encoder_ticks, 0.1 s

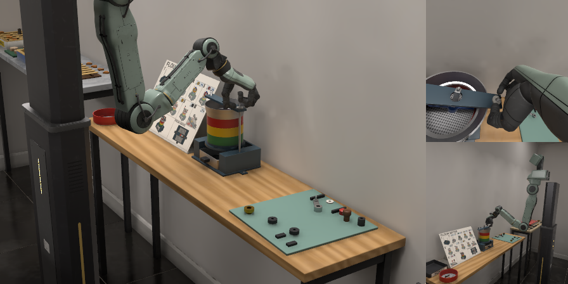R joints -11 3 122 -17 -91 31, 561 52 234, 5 8 -100, 91 -41 1, 15, tips 23 32 129, 24 79 130, 8 53 80, -14 50 71. Torso joints 766. Base. Camera -748 -1855 966, 50 79 -35, 85 -53 0
1925,2077,3441,1857,1018,2404,15,23,32,129,24,79,130,8,53,80,-14,50,71,766,0,0,2048

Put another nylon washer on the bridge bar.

1926,2077,3441,1857,1018,2404,19,22,29,129,23,82,130,8,53,87,-14,49,78,766,0,0,2048
